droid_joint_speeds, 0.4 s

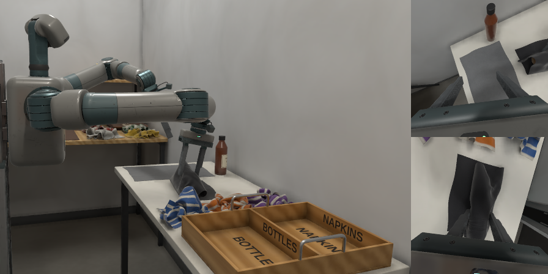R joints 95 27 -99 94 -75 88 -23, 580 -112 60, -20 0 -98, -98 3 20, 56. L joints 115 42 -106 124 81 -77 68, 593 184 179, 43 0 -91, -24 -97 -11, 100. Torso joints 603. Base. Camera 32 -1506 445, 40 90 -16, 92 -40 4

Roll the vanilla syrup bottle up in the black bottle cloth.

[0.10, 0.13, -0.06, 0.67, -0.53, -0.23, 0.59, 0.60, 0.00, 0.00, 0.00, 0.00, 0.00, 0.00, 0.00, 0.22, 0.000, 0.000, 0.000, 0.000]
